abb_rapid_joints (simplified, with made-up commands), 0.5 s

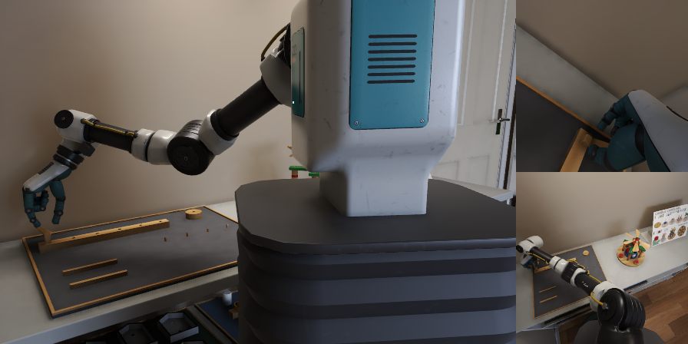R joints 45 30 57 49 -78 -45, 595 -423 899, -1 4 -100, 86 51 1, 13, tips 15 27 125, 15 66 126, 6 44 74, -10 40 66, -21 39 59. Torso joints 377. Base. Camera 180 553 1205, -9 -98 -20, -100 9 0
MoveAbsJ [44.6,29.5,57.1,49.5,-78.3,-45.3], v10, fine, tool0;
g_MoveTo 12.5;
Set_thumb [14.8,27.4,124.7];
Set_index [15.4,65.9,125.6];
Set_middle [6.4,44.0,74.1];
Set_ring [-9.8,39.8,66.3];
Set_little [-21.3,39.3,59.3];
Set_torso [377.1];
Set_base [0.0,0.0,0.0];

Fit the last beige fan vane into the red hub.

MoveAbsJ [44.4,28.8,55.5,48.9,-76.5,-45.9], v20, fine, tool0;
Set_thumb [15.1,28.2,124.7];
Set_index [15.3,66.1,125.6];
Set_middle [6.4,43.9,74.2];
Set_ring [-9.8,39.7,65.6];
Set_little [-21.1,39.2,59.1];
